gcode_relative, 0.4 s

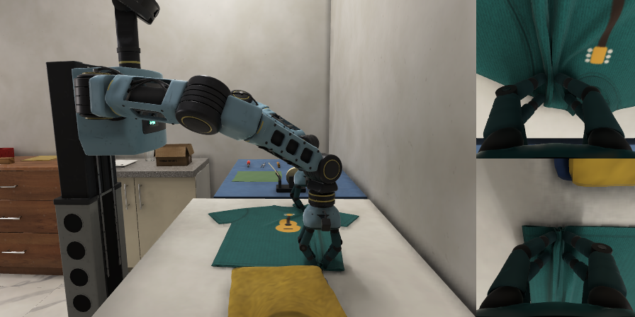R 575 -207 797, 0 0 -100, -100 0 0, 7, tips 19 -5 132, 19 18 131, -19 18 131, -19 -16 131. L 572 194 796, -1 0 -100, -100 0 1, 11, tips 18 6 131, 19 -21 131, -19 -25 130, -19 22 131. Base. Camera 476 -994 1173, -11 98 -17, 99 11 -3

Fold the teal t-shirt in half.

T1 G91 G1 X-0.1 Y0.1 Z0.5 A0.0 B0.0 C0.0 S0.0
T1 M100 (thumb) 0.0 24.2 -19.2
T1 M100 (index) 0.0 -41.6 -28.3
T1 M100 (middle) 0.0 -41.8 -26.1
T1 M100 (ring) 0.0 42.3 -27.2
T2 G91 G1 X0.6 Y0.2 Z-1.0 A0.0 B0.0 C0.0 S0.4
T2 M100 (thumb) -0.1 -25.3 -18.1
T2 M100 (index) 0.0 42.9 -25.2
T2 M100 (middle) 0.0 43.6 -22.2
T2 M100 (ring) 0.0 -43.9 -22.3
